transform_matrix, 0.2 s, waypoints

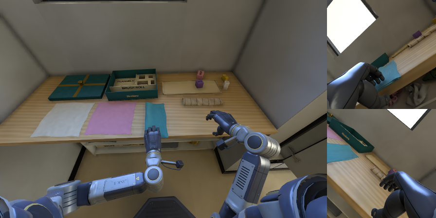R 438 -256 918, 37 7 -93, 91 19 37, 59, tips 15 10 124, 21 84 126, 4 84 125, -12 85 121, -27 87 109. L 441 15 840, 64 2 -76, -76 -2 -64, 37, tips 15 -21 124, 21 -73 125, 4 -73 125, -13 -73 122, -28 -75 109. Base. Camera 111 -5 1415, 67 -4 -74, -5 -100 0
right matrix: -0.204 0.908 0.367 0.438 0.979 0.191 0.073 -0.256 -0.004 0.374 -0.928 0.918; gripper: 0.059; thumb: 0.015 0.010 0.124; index: 0.021 0.084 0.126; middle: 0.004 0.084 0.125; ring: -0.012 0.085 0.121; little: -0.027 0.087 0.109
left matrix: 0.027 -0.765 0.644 0.441 -1.000 -0.019 0.020 0.015 -0.003 -0.644 -0.765 0.840; gripper: 0.037; thumb: 0.015 -0.021 0.124; index: 0.021 -0.073 0.125; middle: 0.004 -0.073 0.125; ring: -0.013 -0.073 0.122; little: -0.028 -0.075 0.109
base: 0.000 0.000 0.000

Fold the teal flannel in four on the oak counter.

right gripper: 0.060; ring: -0.012 0.084 0.121; little: -0.027 0.086 0.109
left matrix: 0.028 -0.765 0.644 0.441 -1.000 -0.020 0.020 0.015 -0.002 -0.644 -0.765 0.838; thumb: 0.015 -0.020 0.124; little: -0.027 -0.075 0.109
